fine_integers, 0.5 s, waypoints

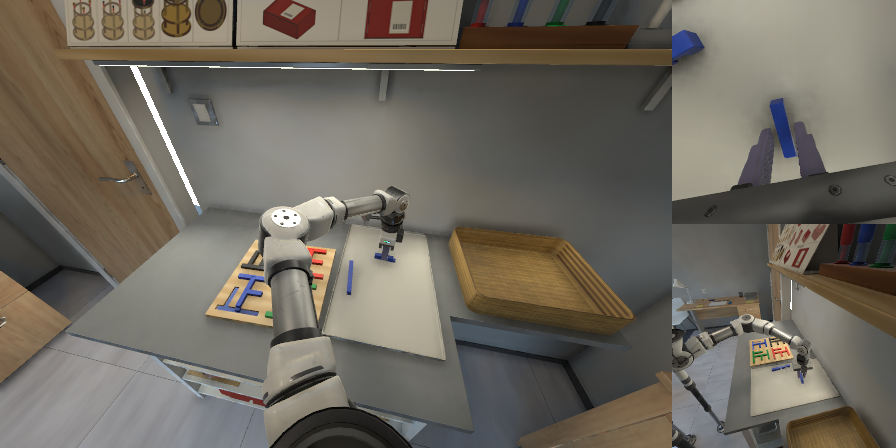R 821 -140 32, 0 0 -100, 97 -25 0, 24. Base. Head 3 38. Camera 256 4 600, 79 4 -62, 5 -100 0
82104,-13954,3160,24817,19214,16,2386,0,0,0,519,6637

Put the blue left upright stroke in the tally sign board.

82098,-13950,2489,24806,19213,15,0,4,0,0,519,6637
